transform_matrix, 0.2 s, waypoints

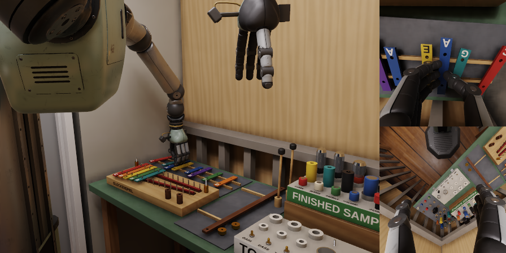R 410 -33 466, 0 0 -100, 0 100 0, 126, tips 0 -75 145, 23 74 147, 0 74 147, -23 74 147. L 244 732 32, 1 0 -100, -65 76 -1, 5, tips 0 10 146, 23 -10 147, 0 -13 146, -23 -11 147. Base. Camera 251 -706 531, 3 97 -24, 100 -4 -3
right matrix: -1.000 0.001 -0.003 0.410 0.001 1.000 0.000 -0.033 0.003 0.000 -1.000 0.466; gripper: 0.126; thumb: 0.000 -0.075 0.145; index: 0.023 0.074 0.147; middle: 0.000 0.074 0.147; ring: -0.023 0.074 0.147
left matrix: -0.762 -0.647 0.008 0.244 -0.647 0.762 -0.003 0.732 -0.004 -0.007 -1.000 0.032; gripper: 0.005; thumb: 0.000 0.010 0.146; index: 0.023 -0.010 0.147; middle: 0.000 -0.013 0.146; ring: -0.023 -0.011 0.147
base: 0.000 0.000 0.000

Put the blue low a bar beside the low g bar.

right matrix: -1.000 0.001 -0.002 0.410 0.001 1.000 0.000 -0.033 0.002 0.000 -1.000 0.466
left matrix: -0.762 -0.648 0.004 0.243 -0.648 0.762 -0.003 0.732 -0.001 -0.005 -1.000 0.030; gripper: 0.000; thumb: 0.000 0.000 0.141; index: 0.023 -0.004 0.144; middle: 0.000 -0.010 0.145; ring: -0.023 -0.004 0.145
